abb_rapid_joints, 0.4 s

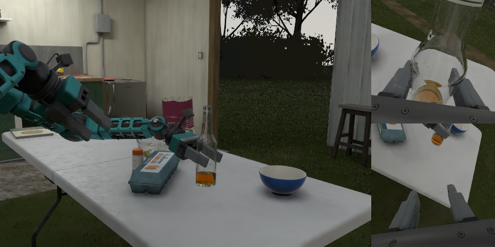R joints 82 27 -68 123 -120 77 7, 429 39 280, 50 53 -68, 86 -21 47, 48. L joints 41 46 -33 72 -81 32 -44, 668 313 144, 81 -48 -32, -50 -87 4, 64. Torso joints 125. Camera 713 -702 434, -12 98 -18, 99 12 1
T_ROB_R: MoveAbsJ [82.2,27.3,-67.6,122.6,-119.8,76.6,6.6], vmax, fine, tool0;
T_ROB_R: g_MoveTo 48.4;
T_ROB_L: MoveAbsJ [41.0,46.4,-33.3,72.2,-81.5,32.1,-43.8], vmax, fine, tool0;
T_ROB_L: g_MoveTo 63.8;
Set_torso [124.8];

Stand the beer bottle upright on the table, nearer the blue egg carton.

T_ROB_R: MoveAbsJ [82.2,27.4,-67.6,122.7,-119.8,76.6,6.6], vmax, fine, tool0;
T_ROB_L: MoveAbsJ [39.2,39.5,-32.4,64.6,-78.2,32.7,-57.8], vmax, fine, tool0;
T_ROB_L: g_MoveTo 54.2;
